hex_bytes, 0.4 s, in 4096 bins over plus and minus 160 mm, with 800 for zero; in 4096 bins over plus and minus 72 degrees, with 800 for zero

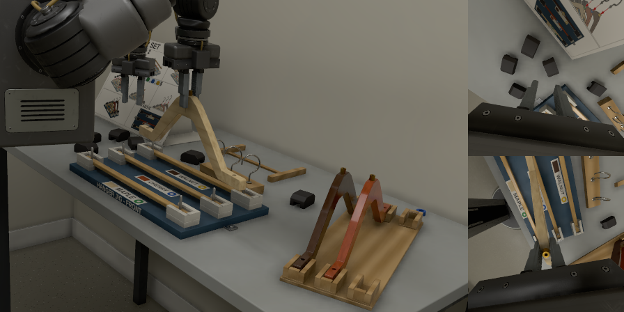R -68 291 1259, 1 100 0, 82 -1 58, 16. L -251 397 1676, 0 100 0, 97 0 -26, 32. Base. Camera 1359, 3 30 95, 100 -9 0

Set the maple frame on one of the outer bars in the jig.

BC05728F1806807774FF4800800800800800800B5A800800800
